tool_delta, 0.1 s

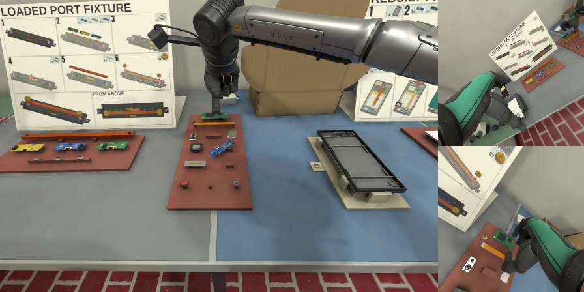R -14 233 439, 1 100 -5, 1 5 100, 25, tips 16 19 107, 16 75 108, 6 44 74, -10 40 66, -21 39 60. L -458 -50 141, 0 100 0, -6 0 -100, 96, tips 15 12 123, 21 -106 124, 4 -106 125, -13 -107 122, -28 -104 102. Base. Head 4 14. Camera 284, -2 63 78, 100 3 0

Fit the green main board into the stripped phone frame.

R500505515499500500499i500500500m500500500r500500500l500500500 L500500500 B500500500 E500500
